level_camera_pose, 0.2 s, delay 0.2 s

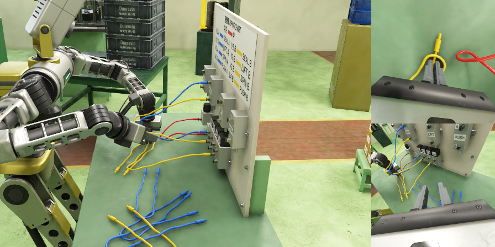R -90 477 1009, 53 51 68, 79 0 -61, 26. L -137 744 1532, 2 98 21, 100 0 -8, 5. Base. Camera 758, 1 39 92, 100 -3 0
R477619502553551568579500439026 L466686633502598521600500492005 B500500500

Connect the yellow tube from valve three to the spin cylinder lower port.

L466686628502598521600500492000
